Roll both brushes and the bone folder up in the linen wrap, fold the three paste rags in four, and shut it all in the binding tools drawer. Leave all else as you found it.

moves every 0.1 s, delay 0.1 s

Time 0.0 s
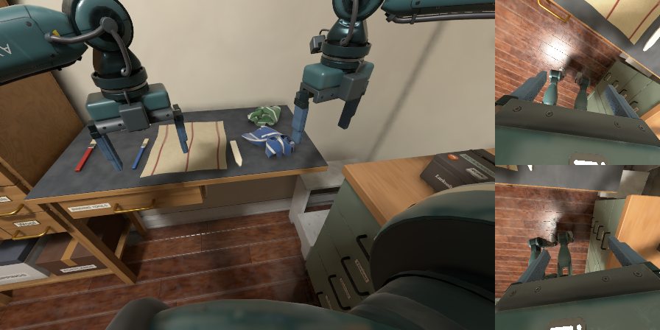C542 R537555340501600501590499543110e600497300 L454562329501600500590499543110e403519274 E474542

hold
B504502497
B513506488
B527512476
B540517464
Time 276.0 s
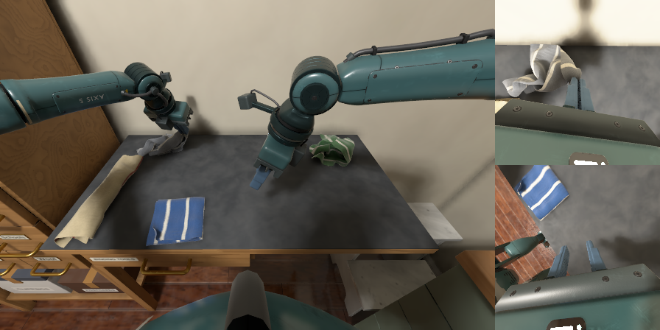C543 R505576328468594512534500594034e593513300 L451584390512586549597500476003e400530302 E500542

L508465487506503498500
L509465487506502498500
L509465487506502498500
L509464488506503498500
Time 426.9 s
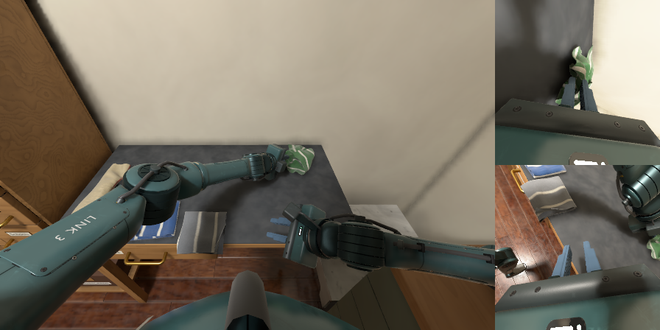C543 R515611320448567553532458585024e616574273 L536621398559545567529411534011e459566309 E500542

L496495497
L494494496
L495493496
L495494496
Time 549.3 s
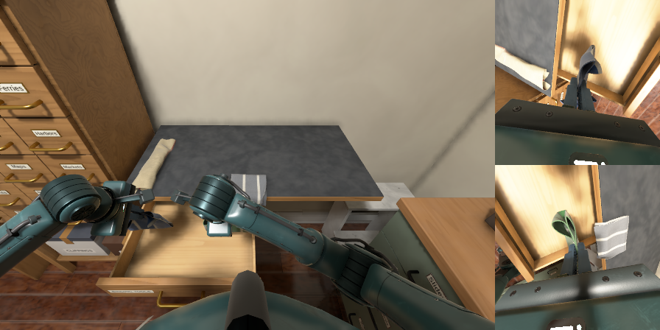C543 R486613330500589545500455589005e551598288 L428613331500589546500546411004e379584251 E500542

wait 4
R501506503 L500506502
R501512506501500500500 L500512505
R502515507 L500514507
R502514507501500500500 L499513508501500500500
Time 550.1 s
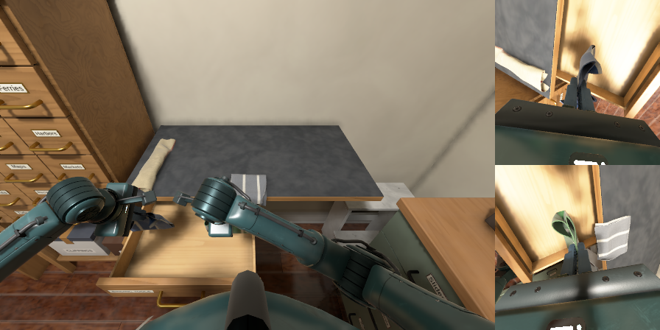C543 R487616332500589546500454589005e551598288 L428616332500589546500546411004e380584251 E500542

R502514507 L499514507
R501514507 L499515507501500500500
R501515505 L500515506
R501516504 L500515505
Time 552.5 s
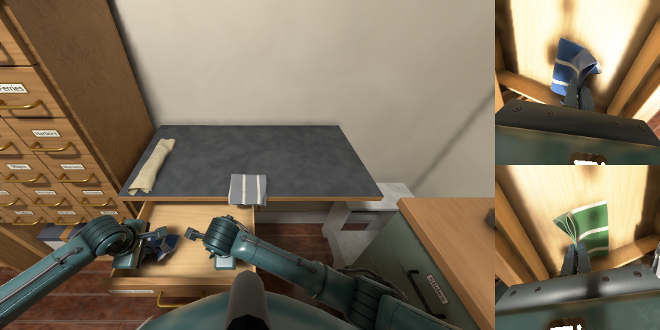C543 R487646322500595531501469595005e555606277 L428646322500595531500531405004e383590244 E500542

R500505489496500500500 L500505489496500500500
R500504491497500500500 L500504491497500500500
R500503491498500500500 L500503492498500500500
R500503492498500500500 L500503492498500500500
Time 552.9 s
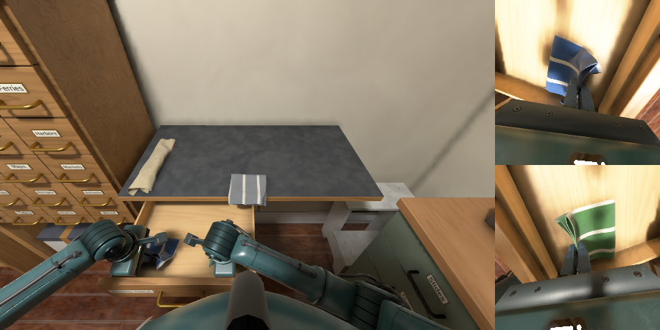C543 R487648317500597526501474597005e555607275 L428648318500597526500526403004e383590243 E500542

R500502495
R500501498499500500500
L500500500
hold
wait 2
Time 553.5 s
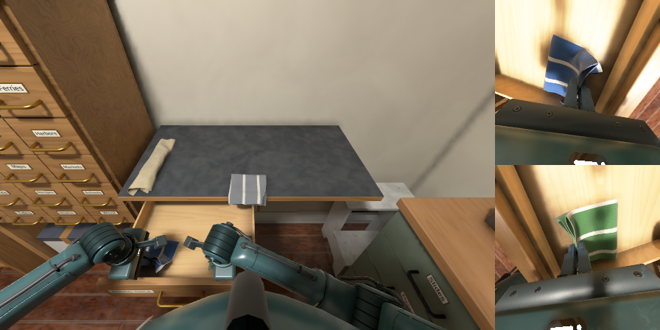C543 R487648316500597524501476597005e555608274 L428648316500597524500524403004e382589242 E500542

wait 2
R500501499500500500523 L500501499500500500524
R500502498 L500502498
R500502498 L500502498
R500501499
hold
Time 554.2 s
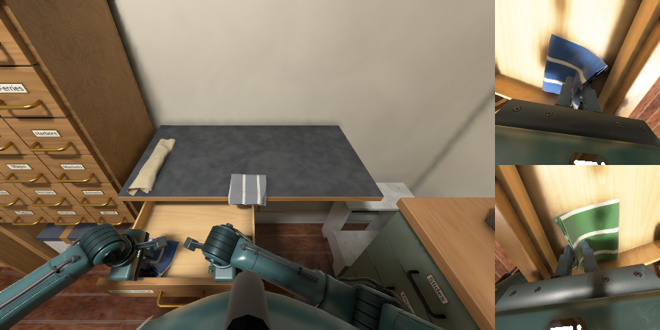C543 R487649315500597524501476597024e555608274 L428649315500597524500524403024e382589242 E500542

hold
hold
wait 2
R500495499499500500500 L500496499499500500500
R500491498498500500500 L500492498498500500500
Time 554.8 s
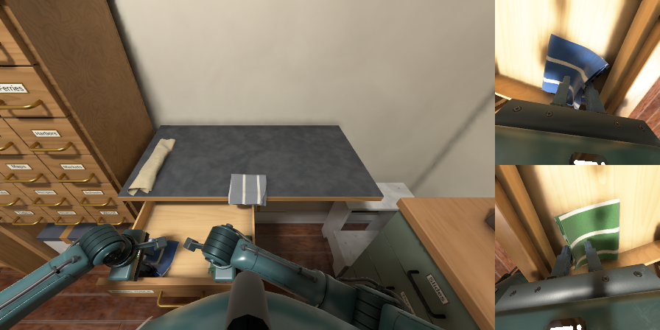C543 R487649315500597524501476597028e555608274 L428649315500597524500524403028e382589242 E500542

R500489498498500500500 L500489498498500500500
R500489499498500500500 L500489498498500500500
R500489500 L500489499
R500490500 L500490500
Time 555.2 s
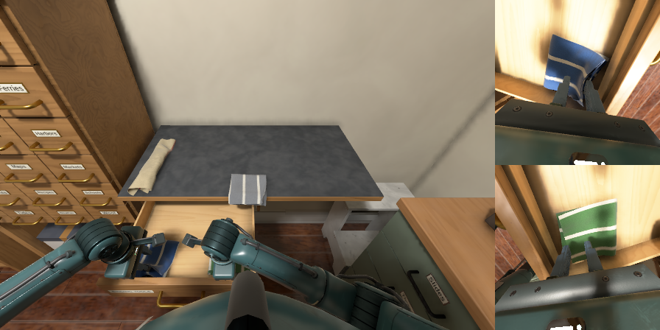C543 R487644314500598521501479598028e555608275 L428645314500598521500521402028e381588243 E500542

R500490500 L500490501
R499490500 L500490501
R500489501 L500489501
R500490501 L500490500
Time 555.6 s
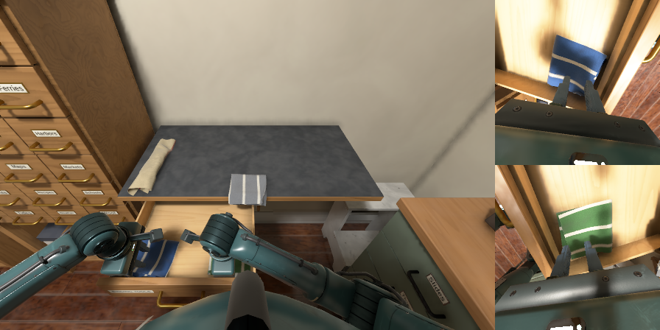C543 R487640314500598521500479598028e554607276 L428640315500598521500521402028e380587244 E500542

R500494501 L500494500
R500498500
hold
hold
R501495502503500500516 L499488504500498499540
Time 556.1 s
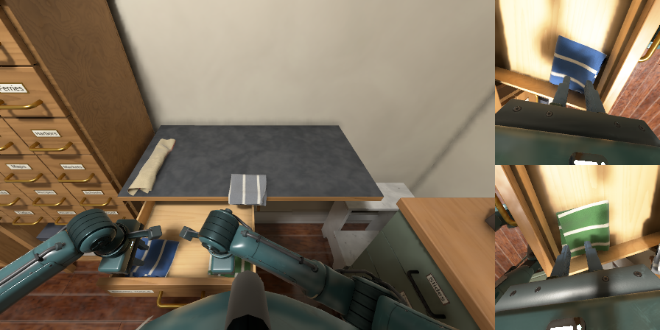C543 R487638314500598521500479598028e554606277 L428638315500598521500521402028e380586244 E500542

R502489505506500500500 L498476508500495497540
R502486507508500500500 L498470510500494497540e500498509
R502486507508500500500 L499472511500493497537
R502485506508500500500 L498476516500489495500
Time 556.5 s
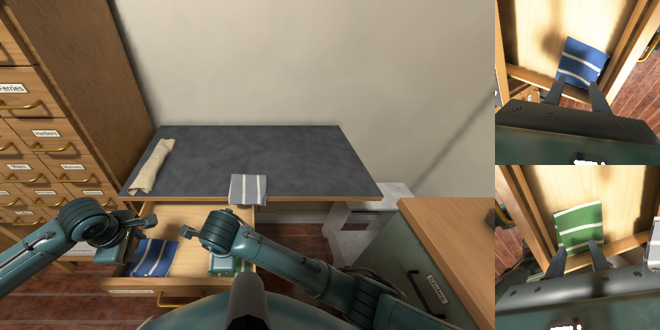C543 R488634316500596528501472596044e555606278 L427630317502598521506521402050e379585247 E500542

R502486507508500500500 L495480522500485494500
R503490509508500500500 L494483525501483495500
R504495510508500500500 L494483526501482495500
R505497511508500500500 L494482525501482495500
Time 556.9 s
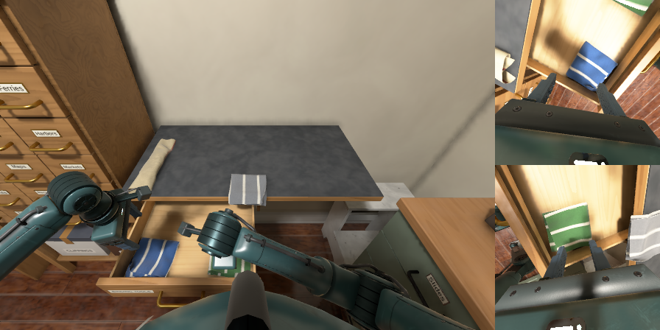C543 R489629319500592539500461592044e556605279 L426621325505597523526521406078e382586253 E500542

R504497511508500500500 L494482526501482494500
R504496512508500500500 L494482526501482495500
R505497511508500500500 L494483526501482495500
R505497511508500500500 L493488526501483496500
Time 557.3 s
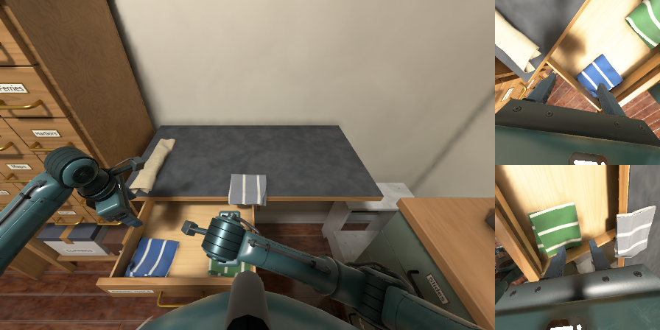C543 R491627324500587550500450587044e559604280 L423613336507597525551518416078e386588261 E500542

R505497511508500500500 L493493528501484496500
R504496511508500500500 L493495529500484496500
R504496511508500500500 L493495529500484496500
R504496511508500500500 L493495528501484497500
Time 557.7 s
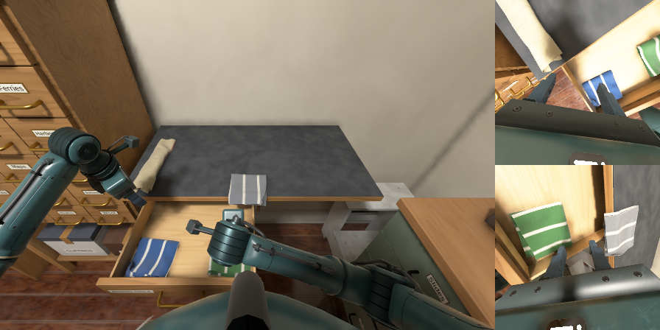C543 R493626328500581559500441581044e562604281 L420609348507596527571515431078e391588270 E500542

R505497511508500500500 L492496528501484497500
R505498511508500500500 L492496529501484497500
R505500512508500500500 L493495529501484496500
R504501512508500500500 L493495528501484496500
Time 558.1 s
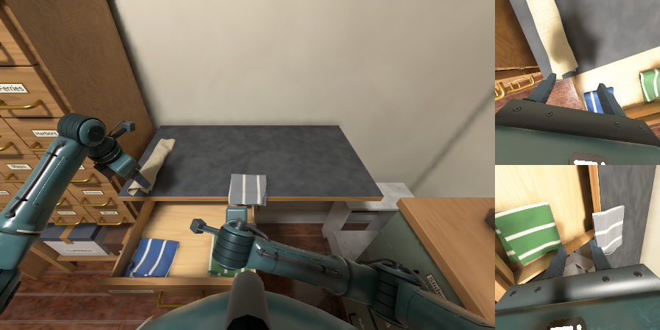C543 R495624333500573568500432573044e565603281 L417608360505596528586511450078e396587278 E500542

R504501512508500500500 L493495528500485497500
R504501512508500500500 L494499528500486498500
R505501512508500500500 L495503528501488498500
R505501512508500500500 L495506528501489498500
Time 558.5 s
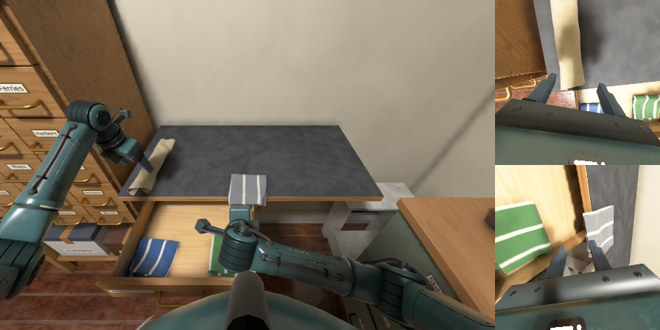C543 R496625338500565576500424565044e568602281 L415606371503596529595506469078e401584287 E500542

R504500511508499500500 L495506528501489498500
R504500512508499500500 L496506528501489498500
R504501512508500500500 L496506528501488498500
R504501512508500500500 L496505527501489498500
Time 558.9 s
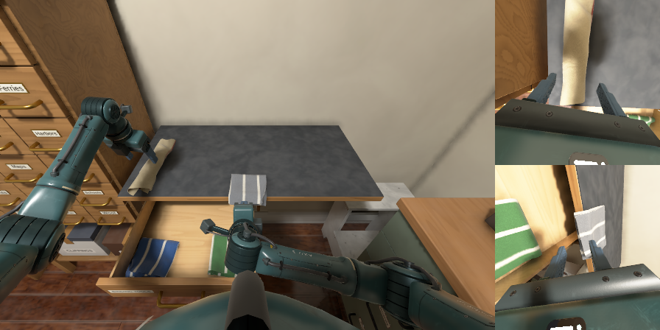C543 R498625343500556583500417556044e571602281 L413609383502595530599503485078e408580295 E500542

R504500510507500500500 L496505525501490498500
R503500507505500500500 L497503516501493499500
hold
hold
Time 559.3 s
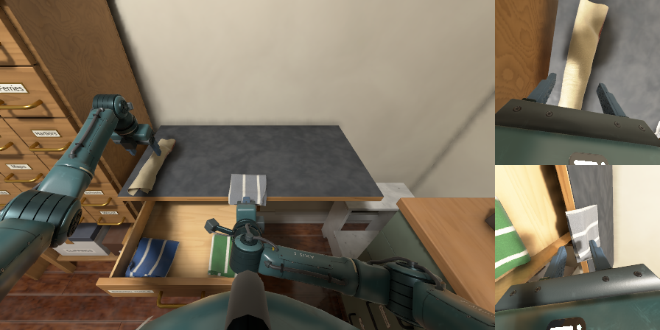C543 R500625347500547588500412547044e572602281 L411611393500595531600500499078e414573302 E500542

hold
hold
hold
R499502503501500500510 L500503501
R498504505502500500500 L500506502
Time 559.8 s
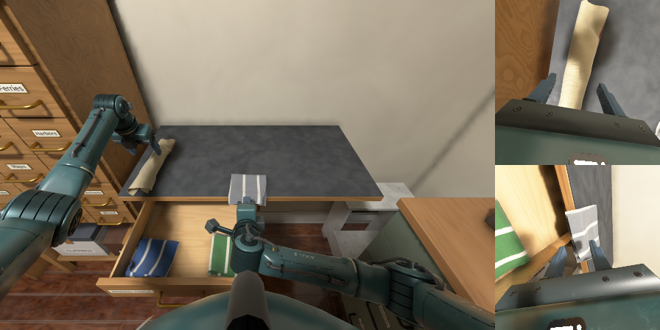C543 R500625347500547588500412547044e572602281 L411611393500595531600500500078e414573302 E500542

R498505507502500500500 L500508503
R499505507502500500500 L500508502
R499505507 L500507502
R499505507 L500508502
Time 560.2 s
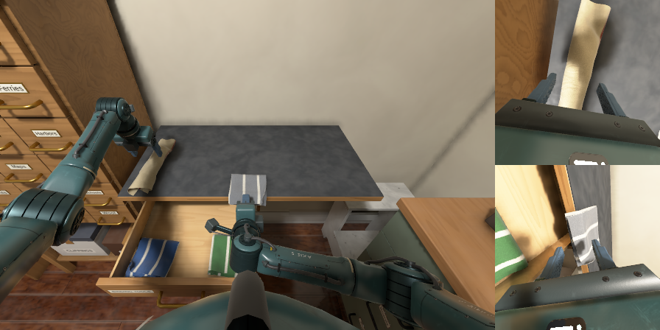C543 R499627350500544590500410544054e571602281 L411614394500595531600500500078e415573302 E500542

R499505507 L500507502
R500506507 L500508502
R500505509 L500507502
R500503510 L500507503
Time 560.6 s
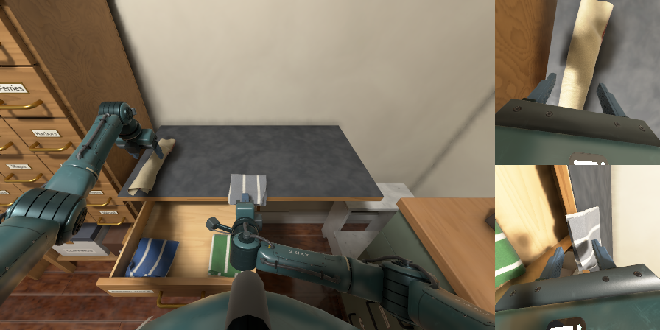C543 R499629353500544590500410544054e570602282 L411617395500595531600500500078e416573303 E500542

R500503511 L500507503
R500503511 L500507502
R500503511 L500507501
R500502510 L500506501
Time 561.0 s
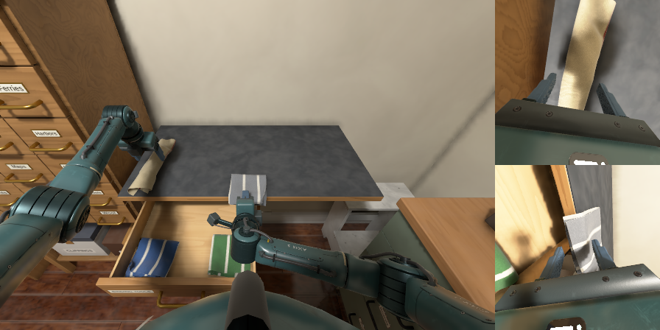C543 R499631357500544590500410544054e569601283 L411620396500595531600500500078e417573303 E500542

R500498506 L500507501
R500492502 L500506501
R500491499 L500506501
R500493498 L500506501
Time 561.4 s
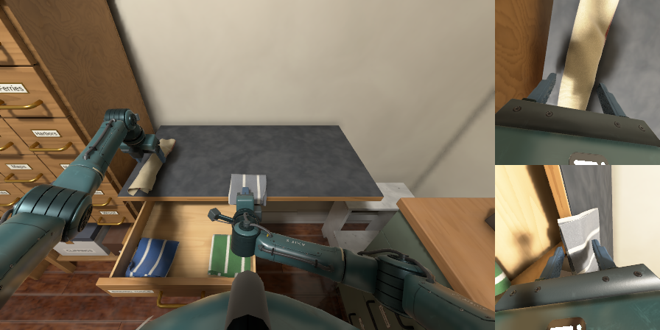C543 R499630360500544590500410544054e569600284 L411623396500595531600500500078e418573304 E500542

R500495497 L500506501
R500495497 L500507501
R500495497 L500506501
R500495497e502497502 L500506501
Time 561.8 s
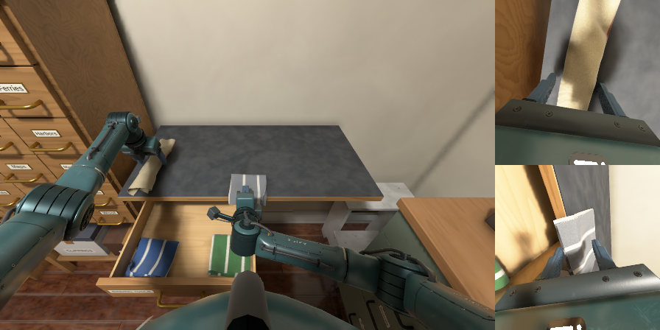C543 R499627359500544590500410544054e569600284 L411625396500595531600500500078e419572304 E500542

hold
hold
hold
hold
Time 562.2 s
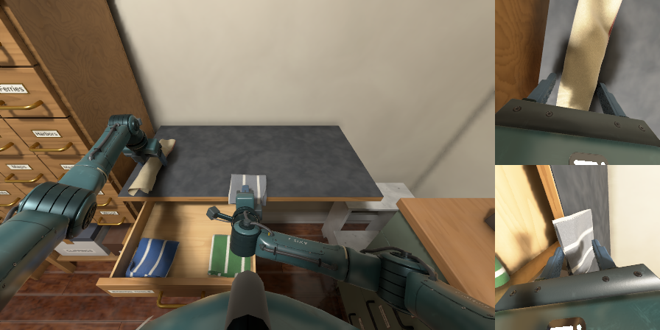C543 R499626358500544590500410544054e570599285 L411627397500595531600500500078e419572305 E500542

R500500500500500500495
hold
R500500500500500500495
hold
R500500500500500500495
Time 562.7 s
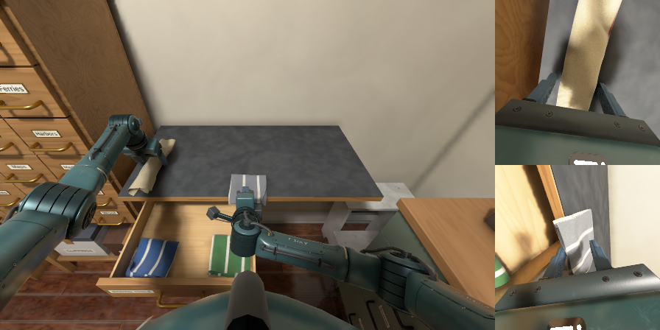C543 R499626358500544590500410544046e570599285 L411627397500595531600500500078e419572305 E500542

hold
R500500500500500500495
hold
R500500500500500500495
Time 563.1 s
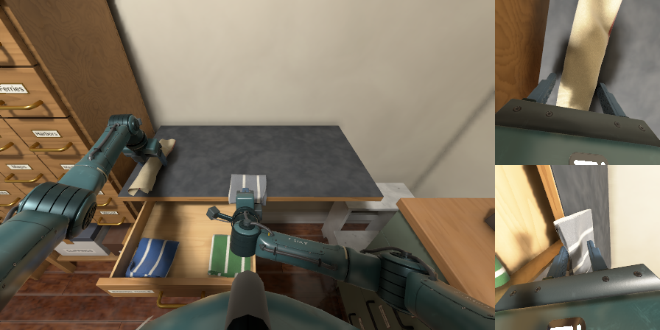C543 R499626358500544590500410544036e570599285 L411627397500595531600500500078e419572305 E500542

hold
R500500500500500500495
hold
R500500500500500500495
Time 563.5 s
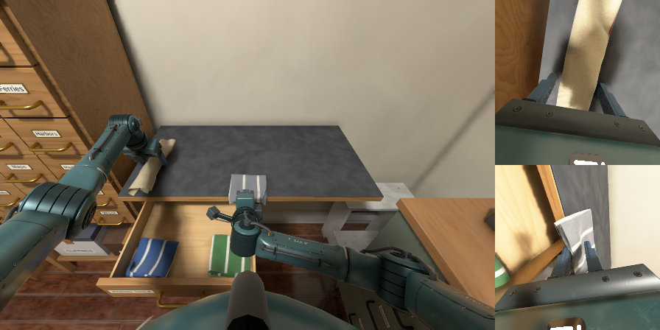C543 R499626358500544590500410544026e570599285 L411627397500595531600500500078e419572305 E500542

hold
R500500500500500500495
hold
R500500500500500500495
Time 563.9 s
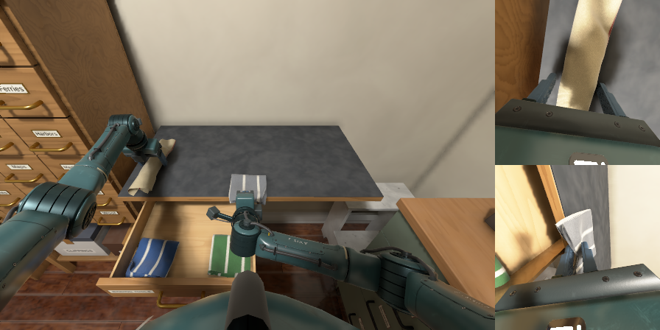C543 R499626358500544590500410544016e570599285 L411627397500595531600500500078e419572305 E500542

hold
R500500500500500500497
hold
R500500500500500500497
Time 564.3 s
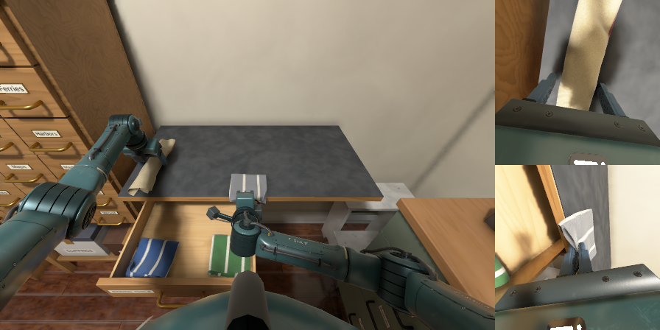C543 R499626358500544590500410544006e570599285 L411627397500595531600500500078e419572305 E500542

hold
hold
hold
hold
R500500500500500500505
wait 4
R500495498498500500500
R500490496495500500500
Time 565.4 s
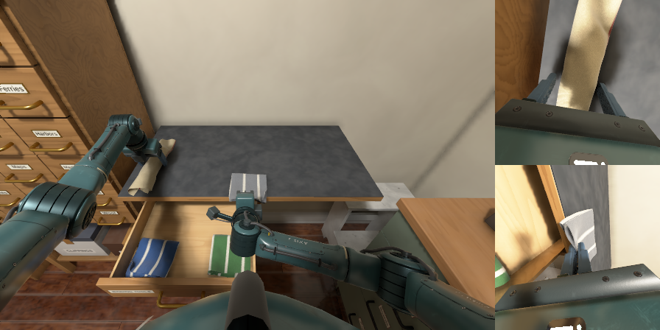C543 R499626358500544590500410544005e570599285 L411627397500595531600500500078e419572305 E500542

R501486495494500500500
R501486495494500500500
R500487494494500500500
R500487494493501500500
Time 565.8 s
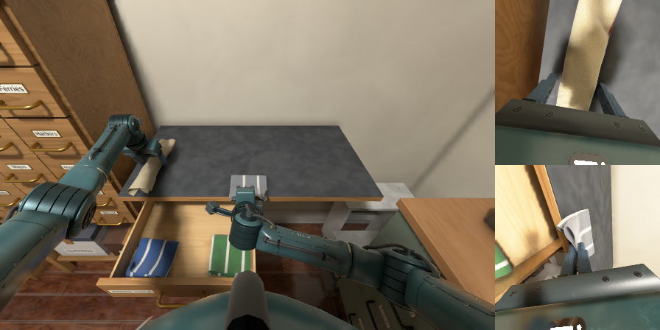C543 R499621356500551586500414551005e570598286 L411627397500595531600500500078e419572305 E500542

R499486492492501500500
R498485489490500500500
R498485487490500500500
R498484487490500500500
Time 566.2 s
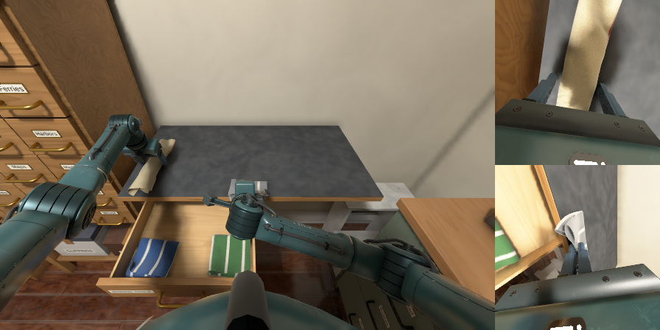C543 R499615352500561580500420561005e569597288 L411627397500595531600500500078e419572305 E500542

R498484486489500500500
R497485486489500500500
R493490486490500500500
R488495485492500500500
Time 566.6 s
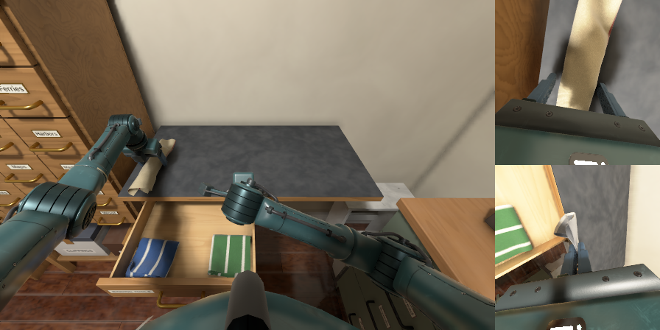C543 R498609346500572569500431572005e566595291 L411627397500595531600500500078e419572305 E500542

R486497484492500500500
R485498484492500500500
R485497484492500500500
R485498484492500500500
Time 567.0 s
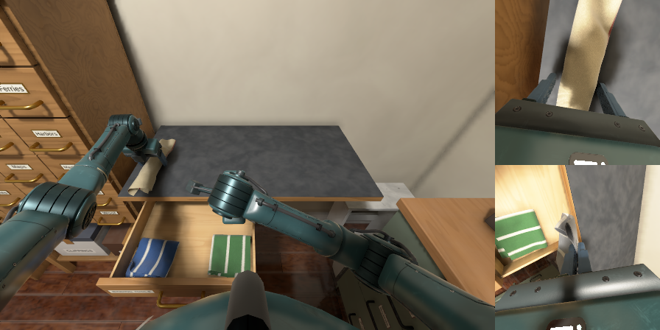C543 R492607340500580560500440580005e559595292 L411627397500595531600500500078e419572305 E500542

R483499488494500500500
R481501493
R480502496498500500500
R480502496498500500500
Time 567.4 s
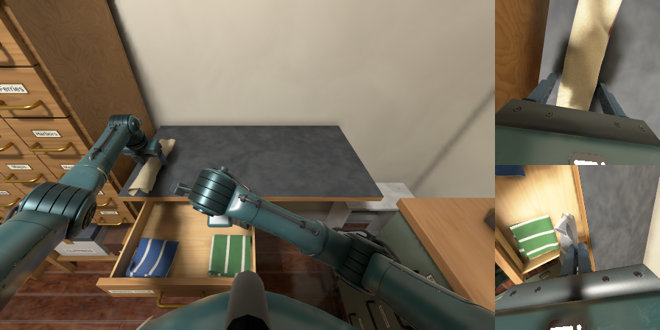C543 R485607335500584554500446584005e551594292 L411627397500595531600500500078e419572305 E500542

R480501496498500500500
R480501495498500500500
R480501496498500500500
R480502496498500500500
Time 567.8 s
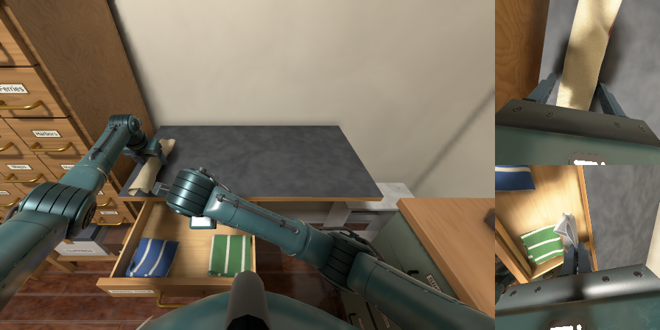C543 R477608333500586551500449586005e543593292 L411627397500595531600500500078e419572305 E500542

R480501496
R481502496499500500500
R483505498
R486510501499500500500
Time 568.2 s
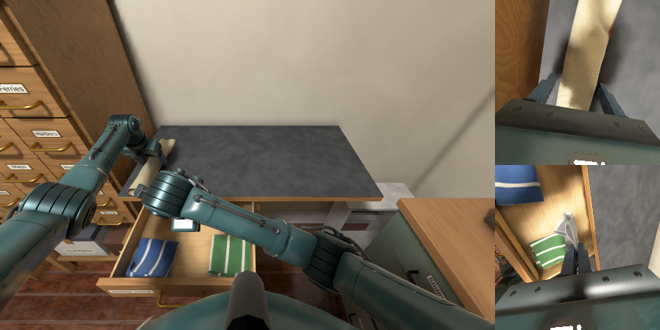C543 R469608332501587549500451587005e535591291 L411627397500595531600500500078e419572305 E500542

R488512502
R487512502499499501500
R487511502
R488512502499500500500
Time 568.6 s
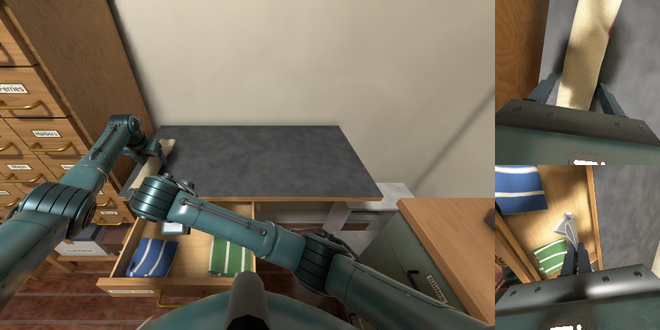C543 R463613333500588548500452588005e531591290 L411627397500595531600500500078e419572305 E500542

R488512502499500500500
R488511502
R492506501
hold
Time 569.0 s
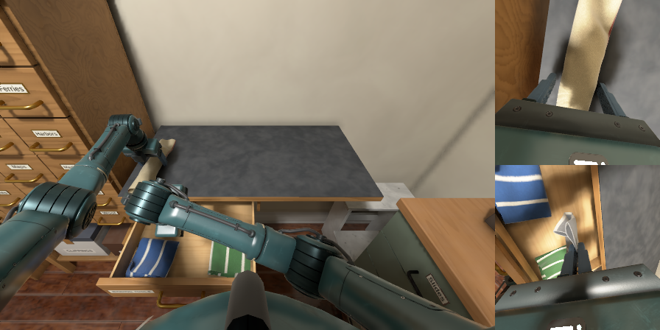C543 R458618334500588547500453588005e527590289 L411627397500595531600500500078e419572305 E500542

hold
hold
hold
hold
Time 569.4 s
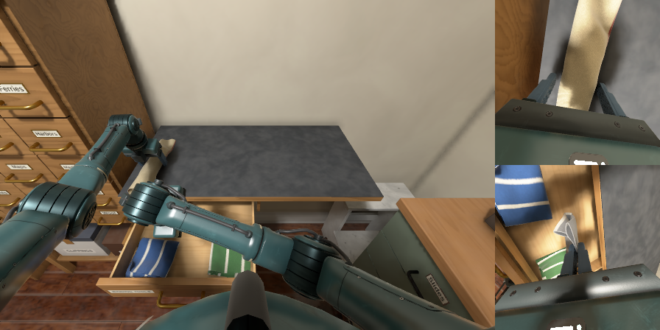C543 R457618334500588547500453588005e527590288 L411627397500595531600500500078e419572305 E500542

hold
hold
R500507502
R500514504
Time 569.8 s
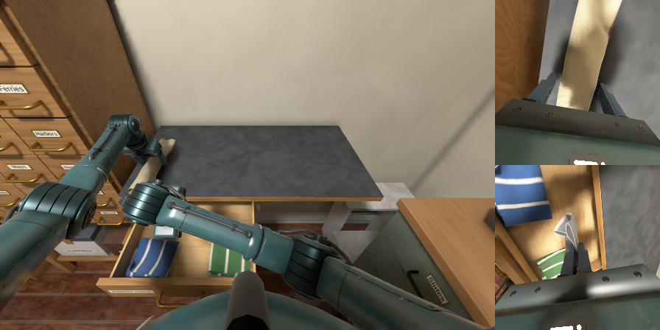C543 R457618334500588547500453588005e527590288 L411627397500595531600500500078e419572305 E500542

R500518505
R500518505
R500517505
R500516504
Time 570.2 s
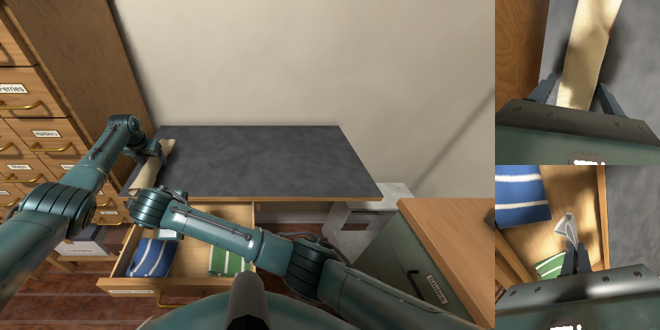C543 R457625336500588547500453588005e527591287 L411627397500595531600500500078e419572305 E500542

R500514500499500500500
R500512496498500500500
R500511494498500500500
R500511493498500500500
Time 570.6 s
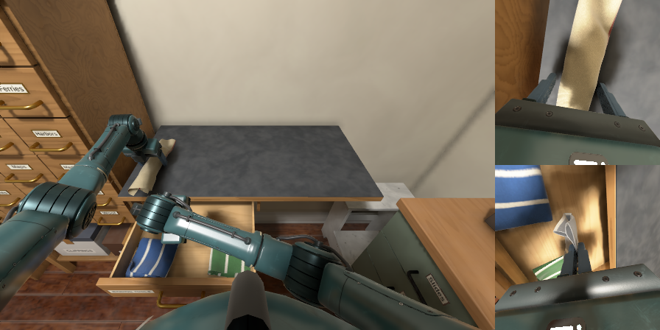C543 R457631336500589546500454589005e527592286 L411627397500595531600500500078e419572305 E500542

R500511493498500500500
R500510494498500500500
R500511494498500500500
R500511493498500500500
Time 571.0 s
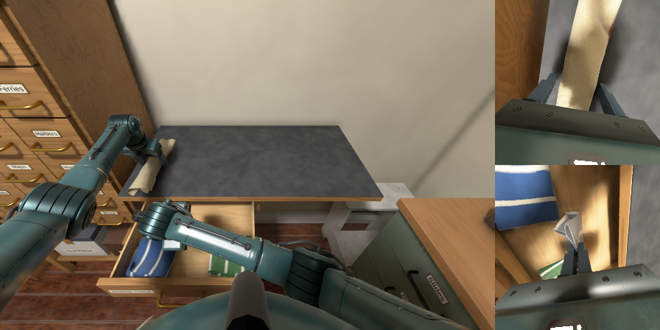C543 R457635333500590544500456590005e527594285 L411627397500595531600500500078e419572305 E500542

R500510491497500500500
R500509490497500500500
R500510489496500500500
R500510489496500500500
